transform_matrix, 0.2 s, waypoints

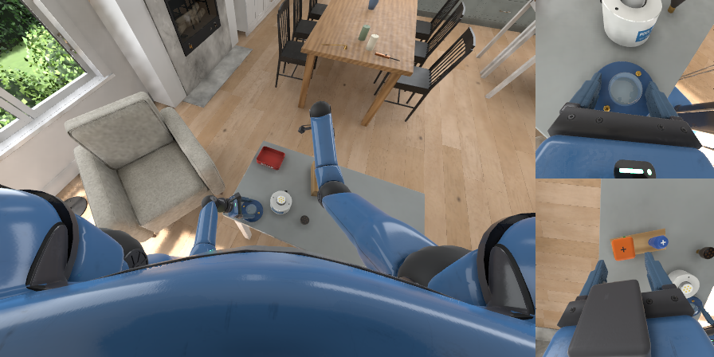R 627 -241 255, -2 -34 -94, -100 6 0, 68. L 392 107 32, 15 -74 -65, -98 -20 0, 78. Base. Camera 95 3 932, 47 2 -88, 5 -100 0
right matrix: -0.058 -0.998 -0.021 0.627 -0.938 0.062 -0.341 -0.241 0.341 0.000 -0.940 0.255; gripper: 0.068
left matrix: 0.127 -0.980 0.153 0.392 -0.638 -0.199 -0.744 0.107 0.760 -0.003 -0.650 0.032; gripper: 0.078
base: 0.000 0.000 0.000

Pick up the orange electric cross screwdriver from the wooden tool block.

left matrix: 0.128 -0.980 0.153 0.391 -0.638 -0.199 -0.743 0.107 0.759 -0.003 -0.651 0.031; gripper: 0.038
